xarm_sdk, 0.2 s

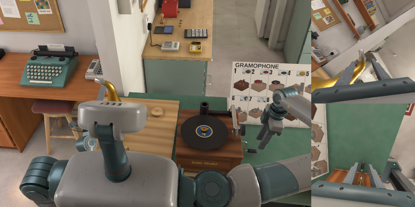R 504 -473 937, 1 17 -99, -100 0 -1, 40. L 652 243 1054, 94 -8 34, -35 -40 85, 64. Base. Camera -389 -190 1940, 74 13 -66, 12 -99 -6
right.set_servo_cartesian([503.5, -472.9, 936.9, -179.5, 9.6, -89.7])
right.set_gripper_position(267)
left.set_servo_cartesian([651.6, 243.3, 1054.5, 68.0, -23.7, 94.4])
left.set_gripper_position(428)
base.move(0.0, 0.0, 0.0)

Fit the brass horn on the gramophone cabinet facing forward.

right.set_servo_cartesian([503.1, -518.6, 967.1, -179.8, 9.7, -89.7])
left.set_servo_cartesian([651.5, 240.1, 1051.5, 67.3, -23.6, 94.2])
base.move(0.1, 0.0, 0.0)
